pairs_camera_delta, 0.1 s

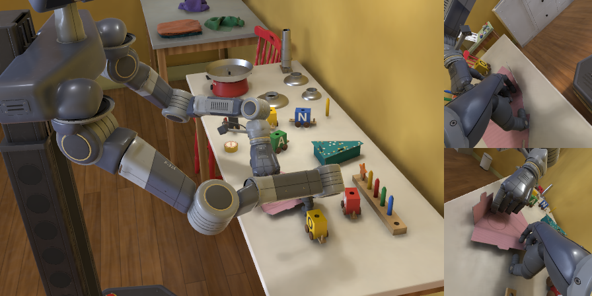R 221 157 1440, 3 74 67, -15 -66 74, 17, tips 17 25 106, 17 69 107, 6 44 74, -10 40 66, -21 39 60. L 110 125 1517, 7 87 50, -12 -49 87, 25, tips 19 -19 106, 16 -75 107, 6 -43 74, -10 -40 66, -22 -39 59. Base. Camera 876, -6 -86 -50

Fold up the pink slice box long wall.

R: position x=+0 y=+1 z=+0 grip=-1 thumb thumb_x=+0 thumb_y=+0 thumb_z=+0 index index_x=+0 index_y=+1 index_z=+0 middle middle_x=+0 middle_y=-1 middle_z=+0 ring ring_x=+0 ring_y=+0 ring_z=-1 little little_x=+0 little_y=+0 little_z=+0 | L: position x=+1 y=+7 z=+5 rotation rx=+0.7 ry=-0.3 rz=+0.1 grip=+7 thumb thumb_x=+1 thumb_y=+3 thumb_z=+0 index index_x=-3 index_y=-9 index_z=+5 middle middle_x=+0 middle_y=+0 middle_z=-1 ring ring_x=+0 ring_y=+0 ring_z=+0 little little_x=+0 little_y=+0 little_z=+0 | base forward=+0 left=+0 turn_left=+0.0
